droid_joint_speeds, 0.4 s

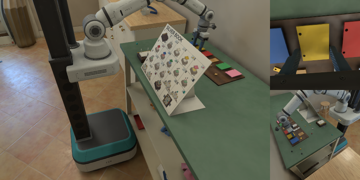R joints 1 61 60 -1 64 -6, 742 -21 879, -10 -2 -99, 9 -100 1, 59. Torso joints 534. Base. Camera -38 -1033 1506, 23 73 -64, 95 -31 -1

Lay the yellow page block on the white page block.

[0.00, -0.02, 0.01, 0.00, 0.01, 0.00, 0.58, 0.000, 0.000, 0.000, 0.000]
